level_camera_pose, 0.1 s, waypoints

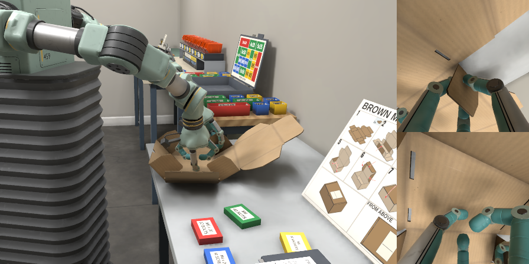R 3 464 1153, 8 97 24, 14 -24 96, 11, tips 0 2 144, 17 10 108, -16 10 108. L 71 436 1282, 53 85 -4, 13 -4 99, 0, tips 0 9 146, 0 -4 144, -9 -3 145. Base. Camera 478, 1 29 96, 100 -2 0
R501616538508597524514476596011t500500500i500500500m500500500 L518609570553585496513496599000t500500500i500500500m500500500 B500500500

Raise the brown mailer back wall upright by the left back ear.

R500621538507597523514476596033t500463512 L514612571550587498510497599033t500473482i475518473m533516472
